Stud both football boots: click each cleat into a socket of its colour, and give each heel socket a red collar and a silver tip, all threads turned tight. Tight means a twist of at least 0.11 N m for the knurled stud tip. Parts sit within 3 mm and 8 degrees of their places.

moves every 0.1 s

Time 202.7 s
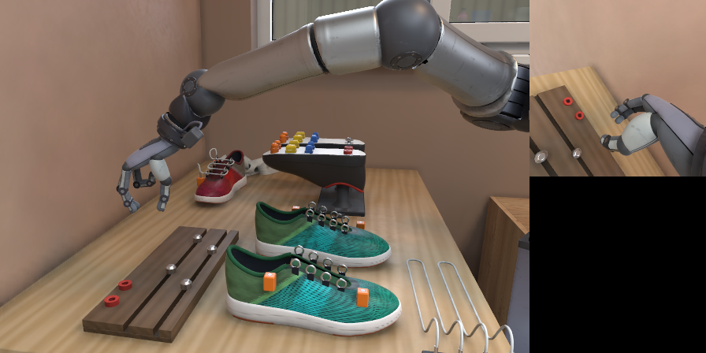C515 R453557418501600500400501503030t512518604i520560605m505560605r492533555e543494397

R475552476500483501500
R485547486500489501500
R492540494499493501500e488530513
R497526498
hold
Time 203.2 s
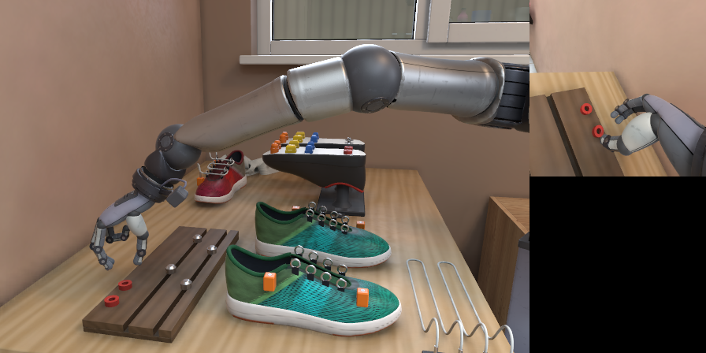C515 R445577409500600500401500484030t512518604i520560605m505560605r492533555e536508404

hold
hold
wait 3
R501498501
hold
hold
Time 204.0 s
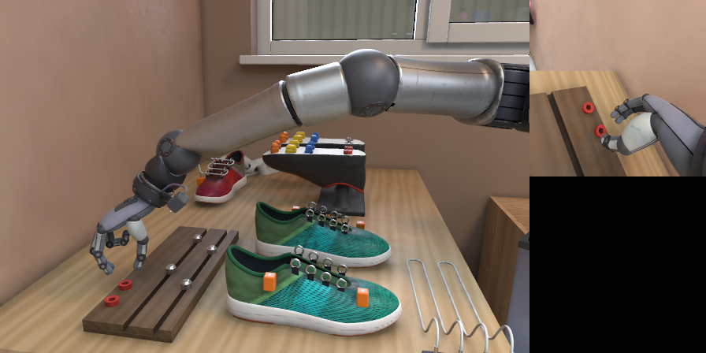C515 R444579409500600500401500483030t512518604i520560605m505560605r492533555e535509404

hold
R502505501
R502511501
R502516501
R501516501
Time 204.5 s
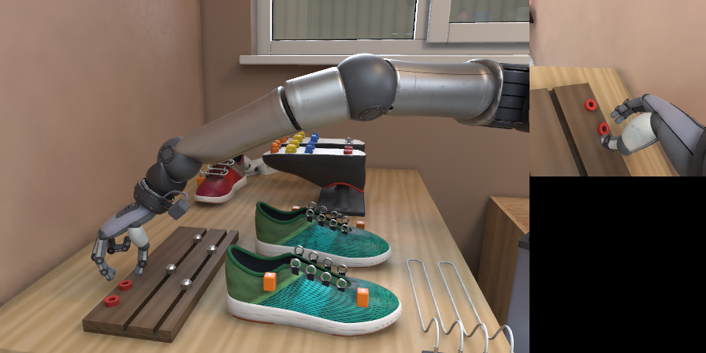C515 R445583410500600500401500483030t512518604i520560605m505560605r492533555e535510405

R501513500
R501509500t500504500i500496500m500496500
Ri500495500m500495500
R501502500t500504500i500495500m500495500
Rt500504500i500495500m500495500
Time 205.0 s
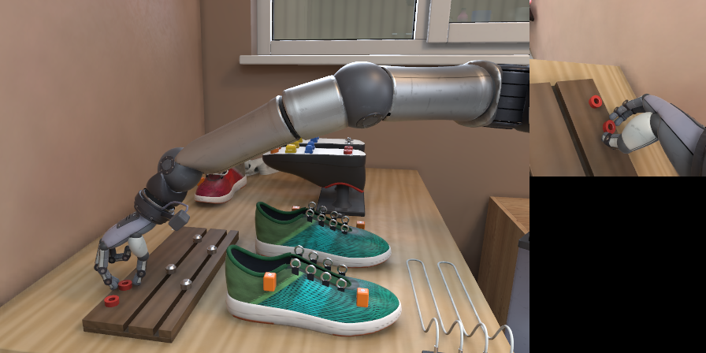C515 R444587410500600500401500483020t512522604i520555605m505555605r492533555e534513405

Ri500495500m500495500
Rt500503500i500495500m500495500
Rt500499500i500499500m500495500
R502499500t500502500i500499500m500499500
Rt501507499i499497499m500499499r500500499
Rt501510497i499496498m500498498r500500497
